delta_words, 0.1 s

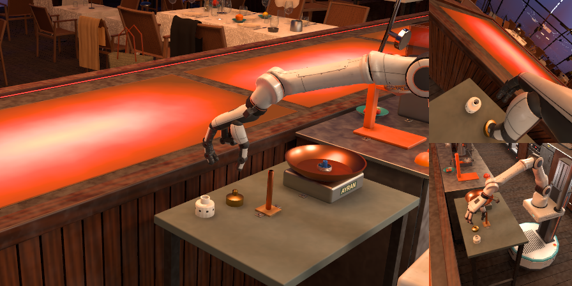R 59 690 1662, 0 100 1, -84 0 55, 70, tips 22 21 176, 34 112 178, 9 112 178, -14 57 94, -30 56 85. Base. Camera 1673, 1 36 93, 100 -3 0

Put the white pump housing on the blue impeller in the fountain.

R left 40 down 32 near 22 tipnear 1 ccw 6 tipleft 1 open 1i500500500r500499500l500500500 B500500500
